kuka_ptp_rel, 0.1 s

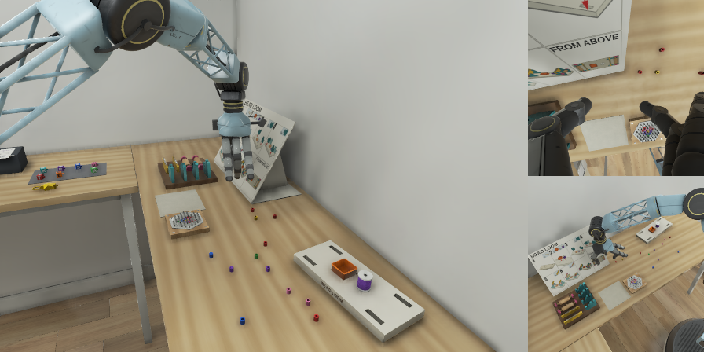R joints 11 51 44 78 141 -68 -25, 821 180 128, -1 -6 -100, -45 -89 5, 82, tips 0 -54 176, 30 124 157, 0 52 178, -30 121 160. Torso joints 458. Base. Camera 283 -665 529, 56 73 -40, 80 -61 2

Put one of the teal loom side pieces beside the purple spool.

PTP_REL {A1 -2.02, A2 1.22, A3 0.69, A4 -2.33, A5 0.08, A6 -1.39, A7 -0.36}
GRIP(82.8)
